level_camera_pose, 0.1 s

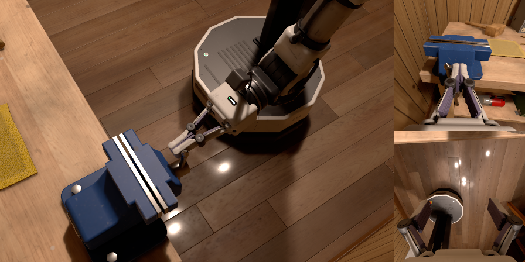R -352 553 886, 0 100 0, -54 0 84, 96. L 9 565 276, -78 22 -58, -60 0 80, 0. Camera 1553, 6 88 48, 100 -7 0
R412638472500600500446500584096 L502641319422522442440500580000

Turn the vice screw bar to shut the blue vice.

R412638471500600500446500584096 L508643309422520440439500579000
